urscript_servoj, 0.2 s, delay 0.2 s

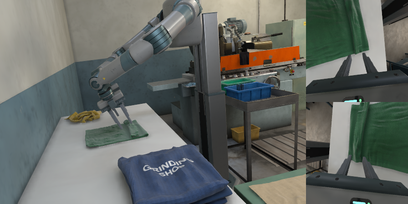R joints 59 -1 -86 62 -97 84 -29, 513 109 913, -37 10 -92, 93 2 -37, 44. L joints 62 47 -92 79 92 -80 119, 519 359 913, -38 -11 -92, -93 3 38, 44. Torso joints 940. Base. Camera 612 1535 1287, -20 -95 -23, -97 23 -11
servoj([1.0246, -0.0113, -1.5052, 1.0797, -1.7005, 1.4610, -0.5052]) # right
rq_move(166) # right
servoj([1.0818, 0.8265, -1.6021, 1.3771, 1.6131, -1.3945, 2.0836]) # left
rq_move(166) # left
set_torso([0.940])
set_base([0.000, 0.000, 0.0000])

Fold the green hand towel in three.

servoj([1.0217, 0.0331, -1.5370, 1.2298, -1.7733, 1.4224, -0.4006]) # right
rq_move(176) # right
servoj([1.0619, 0.9015, -1.6053, 1.5399, 1.5331, -1.3113, 2.1861]) # left
rq_move(176) # left
set_base([0.000, 0.000, 0.0003])
